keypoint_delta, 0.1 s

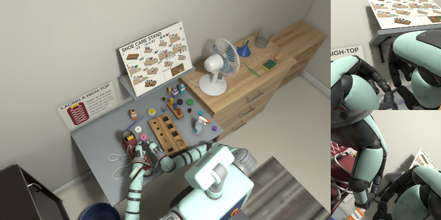R -67 1359 658, -46 59 66, -38 -80 46, 0, tips 15 31 91, 16 43 92, 6 38 55. L -82 1366 652, 36 59 72, 44 57 -69, 0, tips 14 -32 91, 16 -45 92, 5 -37 62. Base. Camera 1505, 2 83 55, 100 -3 0

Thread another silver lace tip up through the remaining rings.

R500500500t501504498i501497498m500500500 L500500500502503497498498503t501497498i501504498m500500497
